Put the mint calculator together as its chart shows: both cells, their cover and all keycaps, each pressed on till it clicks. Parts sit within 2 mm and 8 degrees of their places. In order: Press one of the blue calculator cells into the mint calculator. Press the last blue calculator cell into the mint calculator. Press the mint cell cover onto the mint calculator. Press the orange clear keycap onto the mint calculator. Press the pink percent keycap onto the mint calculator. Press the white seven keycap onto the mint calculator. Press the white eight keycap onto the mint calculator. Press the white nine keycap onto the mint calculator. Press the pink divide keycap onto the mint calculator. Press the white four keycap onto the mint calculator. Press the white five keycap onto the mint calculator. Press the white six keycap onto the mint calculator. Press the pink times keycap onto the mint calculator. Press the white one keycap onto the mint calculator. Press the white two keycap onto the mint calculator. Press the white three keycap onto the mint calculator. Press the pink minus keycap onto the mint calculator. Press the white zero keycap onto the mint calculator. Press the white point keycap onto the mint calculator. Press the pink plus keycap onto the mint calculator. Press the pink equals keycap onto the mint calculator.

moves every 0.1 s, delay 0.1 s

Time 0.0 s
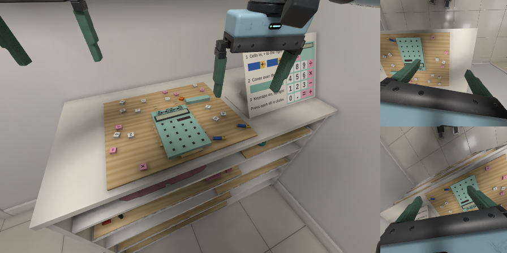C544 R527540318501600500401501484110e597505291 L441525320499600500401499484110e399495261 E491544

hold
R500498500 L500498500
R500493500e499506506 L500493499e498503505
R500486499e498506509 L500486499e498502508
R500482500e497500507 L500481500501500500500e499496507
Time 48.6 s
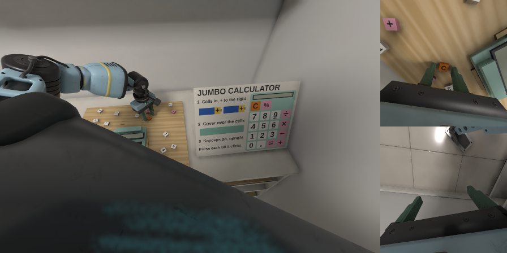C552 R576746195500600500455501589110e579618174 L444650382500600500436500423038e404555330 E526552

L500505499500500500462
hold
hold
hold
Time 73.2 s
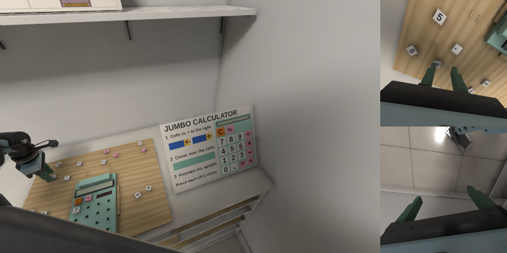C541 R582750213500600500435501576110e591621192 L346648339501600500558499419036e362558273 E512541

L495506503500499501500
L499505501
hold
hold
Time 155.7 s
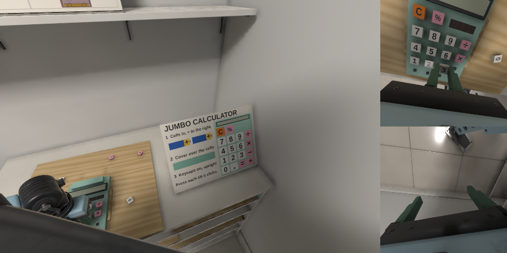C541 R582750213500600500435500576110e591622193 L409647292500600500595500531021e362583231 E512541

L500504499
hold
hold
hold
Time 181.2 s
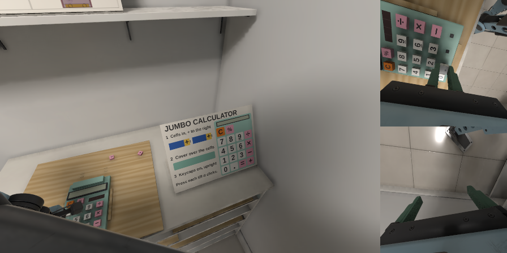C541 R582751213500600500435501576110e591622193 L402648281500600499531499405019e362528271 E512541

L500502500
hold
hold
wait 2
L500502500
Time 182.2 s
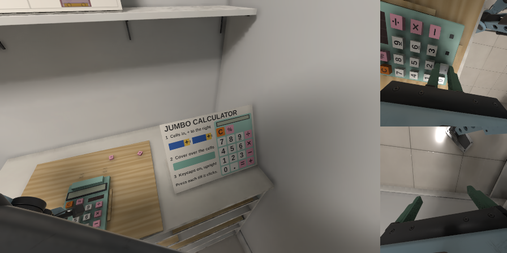C541 R582750212500600499435501576110e591622192 L402650281500600499530499405019e361531270 E512541

L500508500
L500508500
L500510500
L500506500
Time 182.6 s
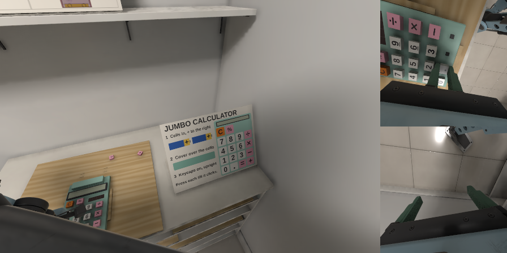C541 R582751213500600500435500576110e591622193 L402652282499600499530500405019e360533270 E512541

L500502500
L500501500
hold
hold
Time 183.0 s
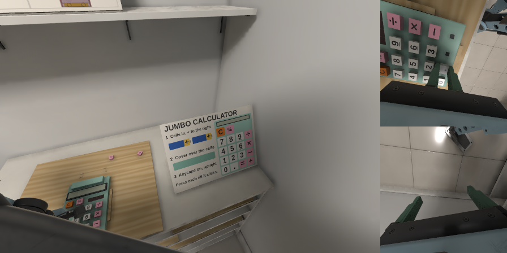C541 R582750213500600500435501576110e591622193 L402651281500600499530500405019e360533269 E512541

hold
L500501500500500499510
L500501500500500499505
L500501500500500500500
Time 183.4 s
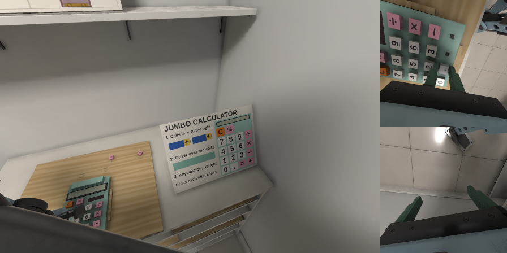C541 R582750213500600500435501576110e591622193 L402652281500600499530499405029e360533269 E512541

hold
L500499500
L500494500
L500490500
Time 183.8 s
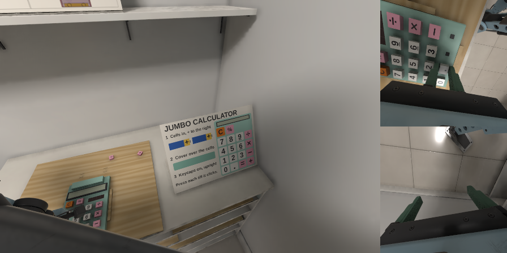C541 R582750213500600500435501576110e591622193 L402651281500600500530500405024e360533269 E512541

L500487500500499500500
L501487503500497500514
L504492512500491500500
L507497523500483500500e499509501
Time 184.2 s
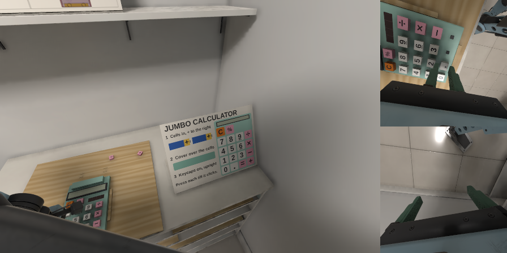C541 R582750213500600500435500576110e591622193 L403646283500600500536500407038e362527271 E512541

L510500533500476500500e494521498
L513501539500471500500e489536490
Re500500500 L513501537500473500500e487549482
L508500526500480500500e489551477
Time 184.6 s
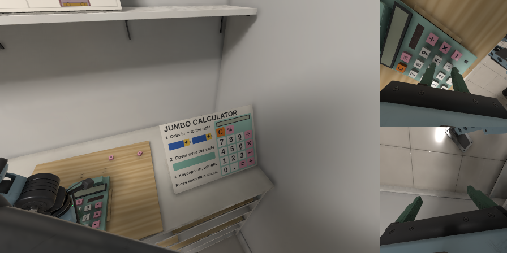C541 R582750211500600499435501576110e591621191 L407646296500600499566500424038e360535268 E512541

L502498518501486500500e491560464
L504501515500488500500
L504500515500489500500
L506501515500489500500
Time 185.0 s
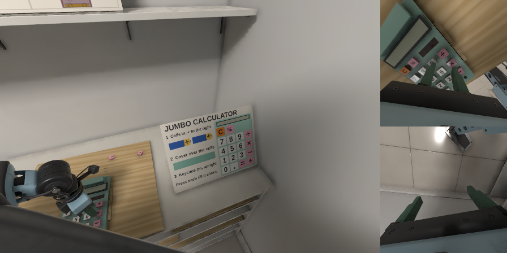C541 R582751213500600500435501576110e591622193 L410646306501600499582499442038e357566256 E512541

L505501515500489501500
L507500518501487500500
L509500530501478500500
L513500542500468500500
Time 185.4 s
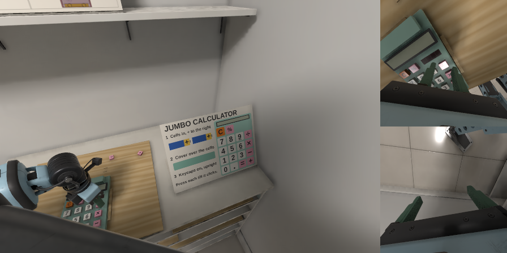C541 R582751213500600500435501576110e591622193 L412646312500600500591500458038e360575256 E512541

L517500550500462500500
L518500553500460500500
L518500555500459500500
L518500555500458500500e547527539
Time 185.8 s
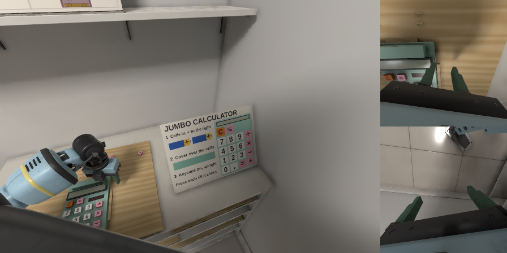C541 R582751213500600500435501576110e591622193 L420646337501600500598499521038e379597272 E512541

L518500555500459500500e546516540
L517500555500459501500e541503542
L516500554501459501500e537492542
L516502552501460500500e539490539
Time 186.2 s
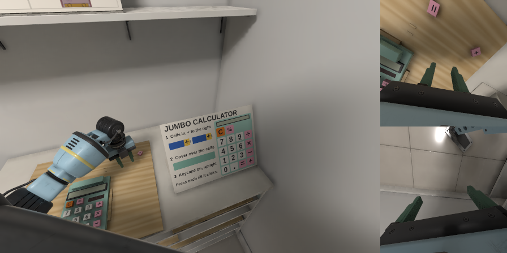C541 R582750213500600499435501576110e591622193 L428646360500600499568501573038e398600290 E512541

L513503545501466500500e534487533
L510507535501473500500e528486526
L505509523501482501500e519491516
L502509512501491500500
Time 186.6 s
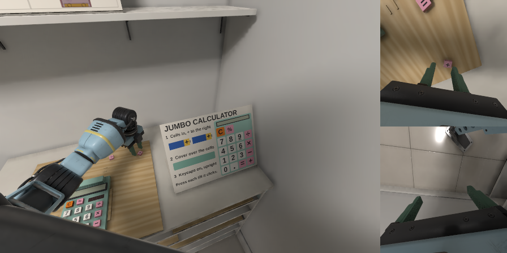C541 R582751213500600500435500576110e591622193 L433648376500600500533500594038e411595302 E512541

L500510504501496500500
L499504503
hold
hold
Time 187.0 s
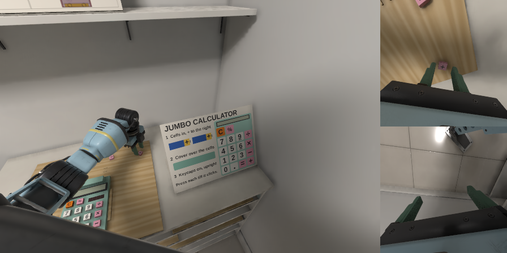C541 R582750213500600500435501576110e591622193 L433651377500600500529500596038e412595302 E512541

hold
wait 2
L501503499
L501507498499499500500
L501509498
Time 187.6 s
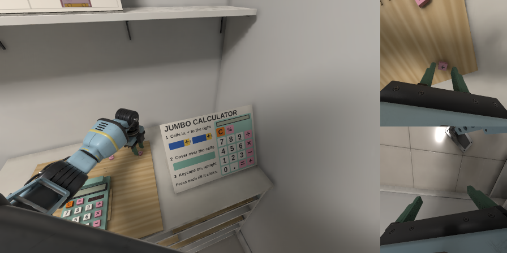C541 R582750213500600500435501576110e591622193 L433652376500600500529500596038e413595302 E512541

L500509499
L500508500
L500505500500500500462
hold
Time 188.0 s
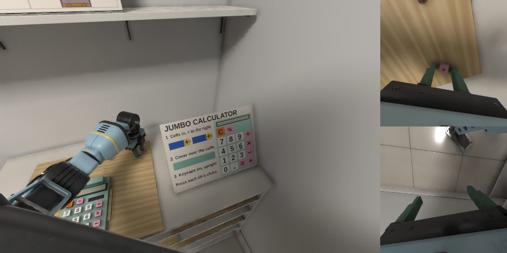C541 R582750213500600500435501576110e591622193 L433655376500600500529500596038e413596302 E512541

hold
hold
hold
L500495500
L500489499500501500500
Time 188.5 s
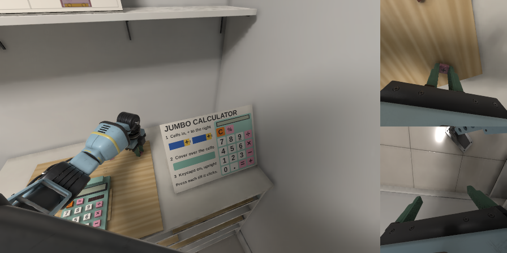C541 R582750213500600500435501576110e591622193 L433655376500600500529500596021e413596302 E512541

L499483494501508500500
L498481487500516500500
L497485479500527500500
L496491473500536500500
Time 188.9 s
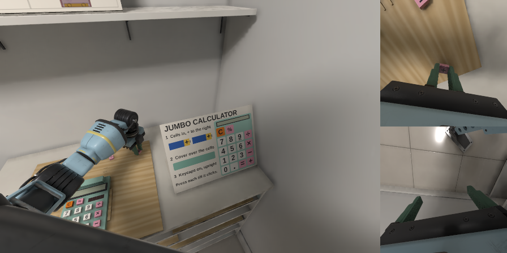C541 R582750213500600500435501576110e591622193 L433648372500600501544500590021e406596298 E512541

L495497469499541500500
L495499468499542500500
L495500468500542500500
L495500468500542500500
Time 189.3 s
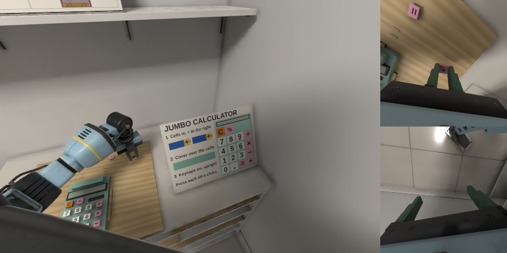C541 R582750213500600500435501576110e591622193 L431647361500600500584500555021e396596292 E512541

L495500468500542500500e475494481
L495500468500542500500
L495500468500542500500
L495501468499542500500
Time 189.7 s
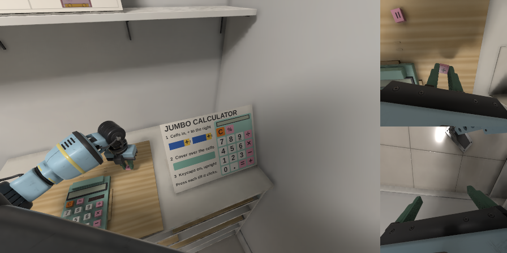C541 R582751213500600500435500576110e591622193 L429647345500600501599500487021e381591282 E512541

L495500469499542500500
L495500469500542500500
L495500468500542500500
L495500468500542500500
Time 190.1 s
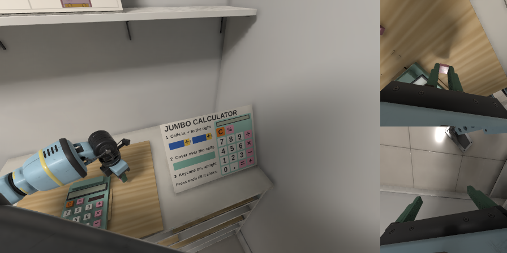C541 R582751213500600500435500576110e591622193 L427647334500600500578500437021e374586277 E512541

L495500468500543500500
L495500468500543500500
L495500468500542500500
L495500469500542500500
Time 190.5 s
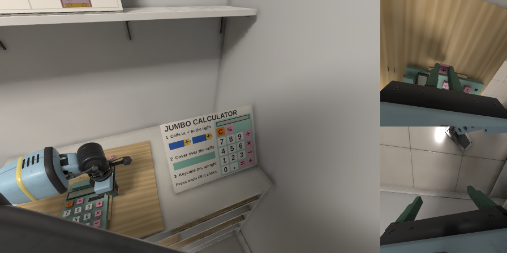C541 R582751213500600500435501576110e591622193 L424647318500600500517501401021e365575270 E512541

L495500468500542500500
L495500468500542500500
L495500469500542500500
L495500469500542500500
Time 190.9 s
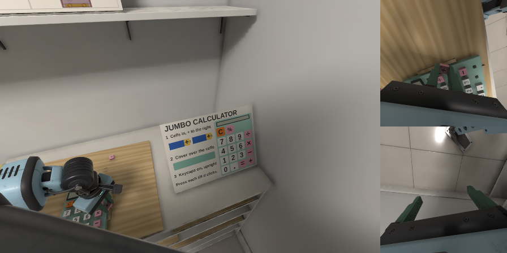C541 R582751213500600500435501576110e591622193 L422647304500600500456500410021e360565265 E512541

L495500469500541500500
L495500470500539500500
L496501475500533500500
L497502481500526500500
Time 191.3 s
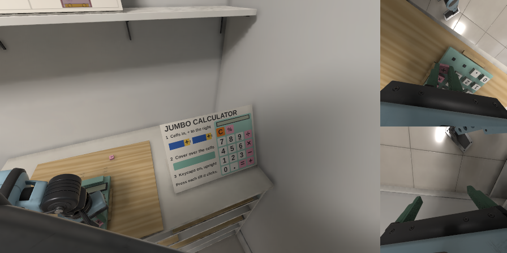C541 R582751213500600500435501576110e591622193 L420647293500600500416500445021e358558262 E512541

L498503489500516500500
L499503495500508500500
L500503498
L500503499
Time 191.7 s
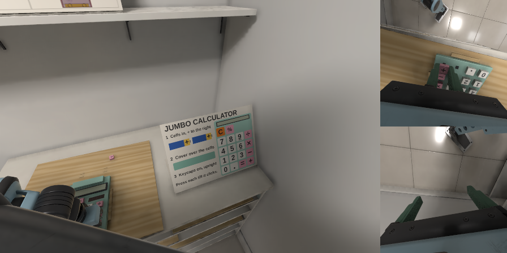C541 R582751213500600500435501576110e591622193 L419648287500600500405500469021e357555261 E512541

hold
hold
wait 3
L500502500
L500504500
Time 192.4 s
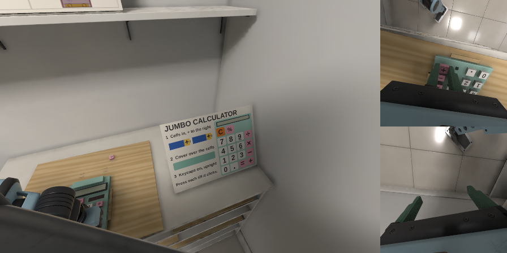C541 R582751213500600500435501576110e591622193 L419649287500600500405500470021e357556261 E512541

L500506500
L500506500
L500507500
L500508500
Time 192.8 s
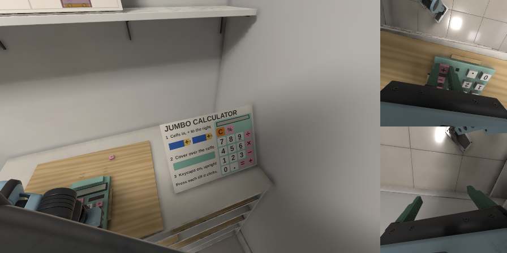C541 R582751213500600500435501576110e591622193 L419651287500600500405500470021e357558261 E512541

L500509500
L500510500
L500507500
L500503500
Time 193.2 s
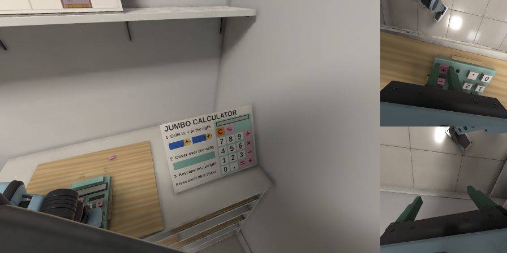C541 R582751213500600500435500576110e591622194 L419652287500600500405500470021e357559262 E512541

L500502500
hold
hold
hold
L500500500500500500500
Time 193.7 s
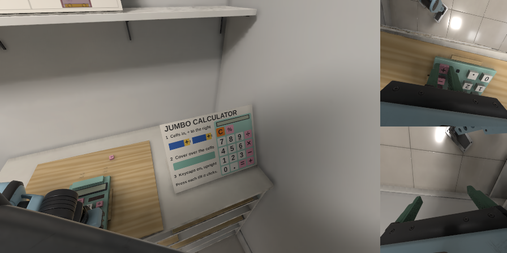C541 R582751213500600500435501576110e591622193 L419652287500600500405500470021e357559261 E512541

hold
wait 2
L500500500500500500510
L500500500500500500505
hold
